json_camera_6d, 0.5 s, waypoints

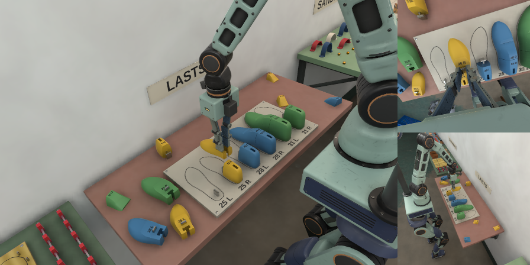R 73 31 897, 11 76 64, 73 -50 47, 15. Base. Camera 724, -10 -76 -64
{"arm": {"position": [0.073, 0.031, 0.897], "rotation": [-0.677, -0.417, 0.607, 0.728, -0.500, 0.469], "gripper": 0.015}, "base": [0.000, 0.000, 0.000]}

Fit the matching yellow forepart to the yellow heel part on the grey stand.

{"arm": {"position": [0.065, 0.052, 0.904], "rotation": [-0.677, -0.423, 0.602, 0.729, -0.496, 0.472], "gripper": 0.000}, "base": [0.000, 0.000, 0.000]}
